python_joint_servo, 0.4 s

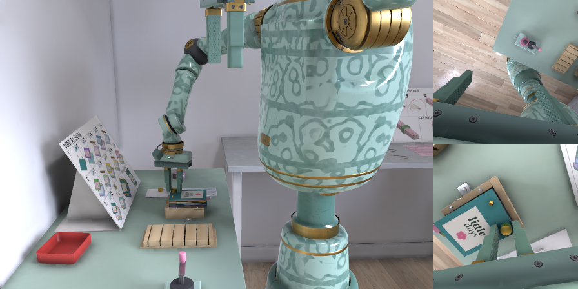R joints 74 57 -124 103 75 -53 -166, 330 -329 853, 1 0 -100, 88 -47 0, 25. L joints -3 140 11 122 159 -80 53, 333 318 1291, 0 0 -100, 0 -100 0, 110. Torso joints 469. Base. Camera 495 935 1321, -23 -94 -25, -97 24 -1
right.servo_j([1.283, 0.987, -2.171, 1.792, 1.313, -0.923, -2.905])
right.gripper.move(0.025)
left.servo_j([-0.048, 2.445, 0.188, 2.132, 2.771, -1.400, 0.923])
left.gripper.move(0.110)
torso.move(0.469)
base.move(0.000, 0.000, 0.000)

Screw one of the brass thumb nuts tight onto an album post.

right.servo_j([1.284, 0.988, -2.171, 1.795, 1.314, -0.926, -2.906])
right.gripper.move(0.000)
